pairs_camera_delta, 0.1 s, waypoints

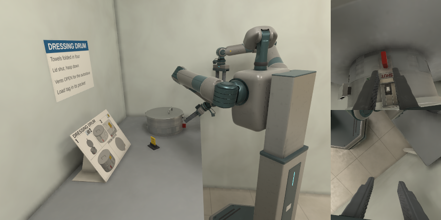R 440 -196 1645, 4 95 30, -55 -23 80, 50. L 170 80 1613, -70 57 43, -31 31 -90, 29. Base. Camera 667, -4 -95 -31

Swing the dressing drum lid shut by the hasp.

R: position x=+0 y=+0 z=+0 grip=+1 | L: position x=-3 y=+1 z=+0 rotation rx=-0.1 ry=-0.1 rz=-0.1 grip=-29 | base forward=+0 left=+0 turn_left=-0.1
